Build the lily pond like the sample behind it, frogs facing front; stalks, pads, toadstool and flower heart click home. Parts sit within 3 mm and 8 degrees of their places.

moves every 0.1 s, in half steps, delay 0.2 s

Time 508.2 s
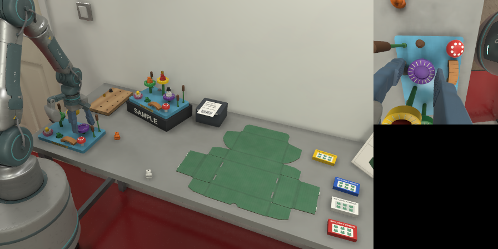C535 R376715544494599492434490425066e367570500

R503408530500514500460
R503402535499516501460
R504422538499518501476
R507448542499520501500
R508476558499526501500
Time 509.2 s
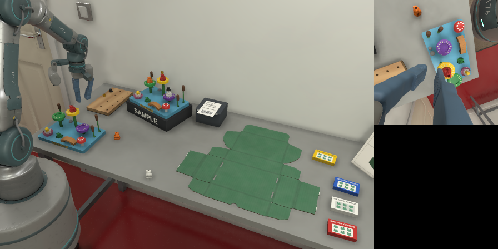C535 R380692571488599493410487458021e367571501

R511524588501540503500
R513524588501540503500
R510524589501538502500
R510524589504538503500
R510524587504538502500
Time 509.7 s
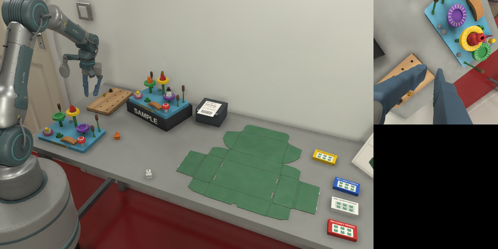C535 R382698591485599497402485488021e370580515

R512524588502540502500
R510524590502540502500
R511524589502538504500
R510522582505536503500
R511520574504532501500
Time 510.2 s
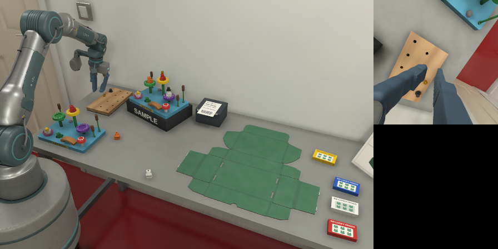C535 R385705615483599502404483522021e374595530

R507514554503526501500
R506508538503518501500
R505502517
hold
R501496497
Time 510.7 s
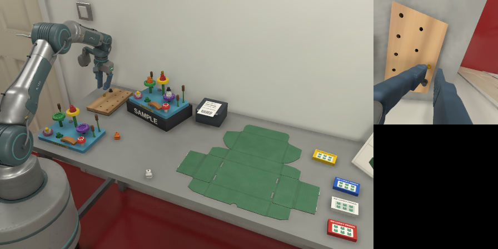C535 R387710630483598507412482543021e376608539

hold
R501500497
R500514496
R502530495
R502542495
R502546495
